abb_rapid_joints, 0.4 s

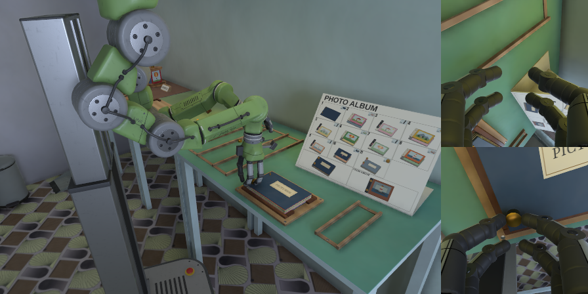R joints -16 -42 78 59 137 125 -121, 371 -109 49, -9 -1 -100, 6 -100 0, 16, tips 18 -16 147, 18 16 147, -18 12 146, -18 -13 145. L joints -11 -9 0 122 156 83 -17, 523 107 111, 67 -14 -73, 74 -3 68, 30, tips 18 23 146, 18 -23 146, -18 -23 146, -18 23 147. Torso joints 799. Base. Camera 68 -895 611, 23 86 -46, 96 -28 -5
T_ROB_R: MoveAbsJ [-16.3,-41.7,78.3,58.9,137.0,125.1,-121.0], vmax, fine, tool0;
T_ROB_R: g_MoveTo 16.0;
T_ROB_R: Set_thumb [18.3,-16.3,146.8];
T_ROB_R: Set_index [18.4,15.6,146.5];
T_ROB_R: Set_middle [-18.4,12.4,145.6];
T_ROB_R: Set_ring [-18.4,-13.4,145.5];
T_ROB_L: MoveAbsJ [-11.5,-8.6,0.2,121.7,156.1,83.4,-17.4], vmax, fine, tool0;
T_ROB_L: g_MoveTo 30.5;
T_ROB_L: Set_thumb [18.2,23.4,146.3];
T_ROB_L: Set_index [18.4,-23.0,146.4];
T_ROB_L: Set_middle [-18.4,-22.8,146.4];
T_ROB_L: Set_ring [-18.4,22.6,146.6];
Set_torso [799.3];
Set_base [0.0,0.0,0.0];

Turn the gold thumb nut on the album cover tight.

T_ROB_R: MoveAbsJ [-15.9,-39.9,74.6,62.2,137.8,126.3,-101.8], vmax, fine, tool0;
T_ROB_R: g_MoveTo 0.0;
T_ROB_R: Set_thumb [18.2,-2.6,141.5];
T_ROB_R: Set_index [18.4,-0.1,139.7];
T_ROB_R: Set_middle [-18.4,-1.0,139.5];
T_ROB_R: Set_ring [-18.4,-0.9,140.1];
T_ROB_L: MoveAbsJ [-11.4,-8.6,0.2,121.7,156.2,83.4,-17.4], vmax, fine, tool0;
T_ROB_L: Set_thumb [18.2,22.8,146.1];
T_ROB_L: Set_index [18.4,-23.4,146.5];
T_ROB_L: Set_middle [-18.4,-23.1,146.5];
T_ROB_L: Set_ring [-18.4,22.9,146.7];
Set_base [0.1,0.1,0.0];
